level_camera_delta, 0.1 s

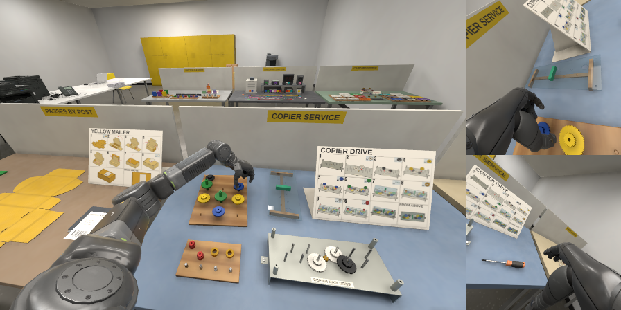R 568 387 -32, 24 91 34, 52 -42 74, 96, tips 15 -12 123, 21 106 124, 4 106 125, -13 107 122, -28 104 102. L 38 511 589, 0 100 0, -86 0 -52, 36, tips 15 -12 125, 15 -82 125, 6 -44 74, -10 -40 66, -21 -39 59. Base. Head 38 30. Camera 608, -1 52 85, 100 2 0

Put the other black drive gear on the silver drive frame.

R500500500t500500500r500500500 L453504532500494501501t500500500i500500500m500500501r500500500l500500500
